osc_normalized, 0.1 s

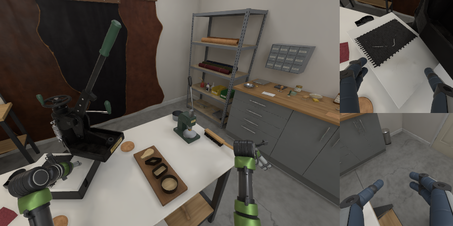R 603 -509 1034, -5 -74 -67, -100 6 0, 55, tips 0 -36 145, 12 36 147, -12 36 146. L 580 468 1036, 48 45 -75, 69 -72 0, 123, tips 0 71 145, 12 -70 147, -12 -70 147. Base. Camera 124 -5 1626, 85 -5 -52, -6 -100 0

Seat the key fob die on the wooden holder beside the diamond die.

[0.000, 0.000, 0.000, 0.000, 0.000, 0.000, 0.13, 0.000, 0.000, 0.000, 0.000, 0.000, 0.000, 0.000, 0.000, 0.000, 0.028, 0.151, -0.004, -0.003, 0.003, 0.077, -0.96, 0.000, 0.000, 0.000, 0.000, 0.000, 0.000, 0.000, 0.000, 0.000, 0.000, 0.000, 0.000]
